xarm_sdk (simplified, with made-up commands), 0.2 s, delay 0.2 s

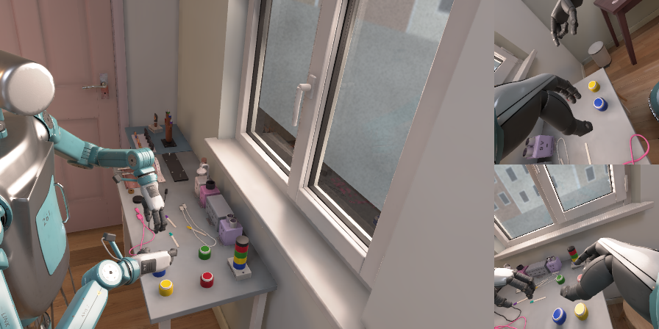R 402 -41 229, 15 87 -47, 99 -17 1, 36, tips 15 12 124, 15 82 125, 6 44 74. L 388 165 164, 0 1 -100, -47 88 1, 53, tips 15 -12 124, 24 -81 125, 7 -80 125. Base. Camera 376 -864 980, 25 84 -49, 97 -23 11
right.set_servo_cartesian([402.5, -41.5, 229.1, 178.2, -61.9, 82.1])
right.set_gripper_position(317)
right.move_thumb(15.3, 11.8, 124.2)
right.move_index(15.2, 81.7, 125.4)
right.move_middle(6.1, 43.6, 74.5)
left.set_servo_cartesian([388.3, 164.7, 164.2, 179.7, 0.2, -152.0])
left.set_gripper_position(468)
left.move_thumb(15.2, -12.4, 124.4)
left.move_index(23.7, -80.5, 125.4)
left.move_middle(6.8, -80.1, 125.0)
base.move(0.0, 0.0, 0.0)

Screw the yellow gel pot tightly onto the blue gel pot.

right.set_servo_cartesian([380.2, -63.1, 172.2, 179.1, -67.9, 81.0])
right.set_gripper_position(320)
right.move_thumb(15.4, 11.7, 124.2)
right.move_index(15.2, 82.1, 125.4)
right.move_middle(6.1, 43.5, 75.2)
left.set_servo_cartesian([415.2, 62.9, 101.6, 179.9, 0.3, -151.7])
left.set_gripper_position(479)
left.move_thumb(15.3, -12.1, 124.7)
left.move_index(23.9, -81.1, 125.4)
left.move_middle(6.9, -80.6, 125.1)
base.move(-0.2, -0.1, 0.0)
